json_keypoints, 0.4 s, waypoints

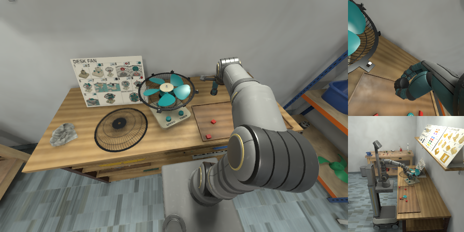R 449 -130 205, 0 -1 -100, 88 -48 0, 26, tips 13 19 105, 20 57 105, 6 58 105. Base. Head -9 53. Camera 13 148 607, 60 -9 -79, -15 -99 0
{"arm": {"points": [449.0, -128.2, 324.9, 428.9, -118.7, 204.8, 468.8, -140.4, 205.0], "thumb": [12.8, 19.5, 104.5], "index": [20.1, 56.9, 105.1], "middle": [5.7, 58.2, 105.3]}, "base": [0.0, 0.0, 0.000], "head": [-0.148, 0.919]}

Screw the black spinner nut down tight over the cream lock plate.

{"arm": {"points": [498.3, 17.6, 357.7, 483.8, 22.4, 237.7, 512.7, 11.7, 237.7], "thumb": [13.9, 33.6, 101.4], "index": [19.1, 49.9, 103.4], "middle": [5.4, 50.9, 103.2]}}
